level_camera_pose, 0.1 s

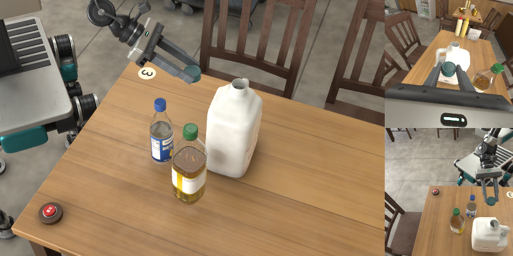R 16 924 984, 83 52 -20, -23 -1 -97, 47. Camera 1205, 1 76 65, 100 -2 0
R504731496583552480477499403047

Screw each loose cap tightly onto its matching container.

R515720490586552497497500400037
